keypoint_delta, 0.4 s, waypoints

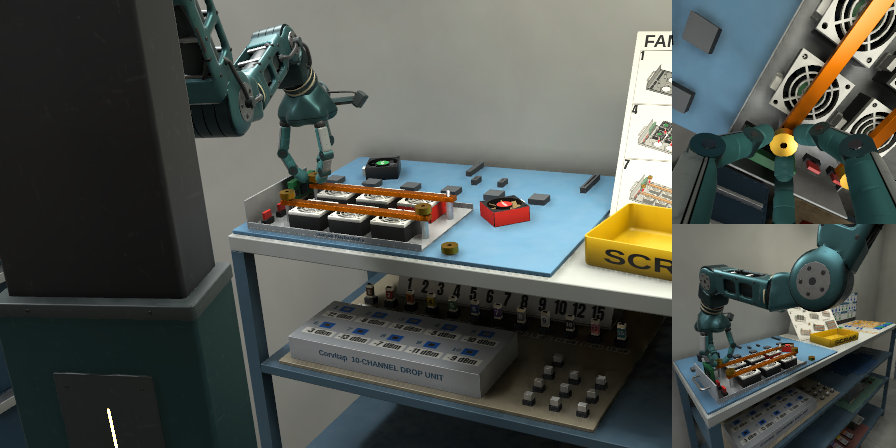R -89 492 1593, 1 100 0, -50 0 -87, 22, tips 0 -20 153, 16 9 153, -17 10 153. Base. Camera 1444, -4 35 94, 99 11 0

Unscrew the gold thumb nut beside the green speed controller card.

R501495501520499489476499507t500495499i504502499m495503499 B500500500
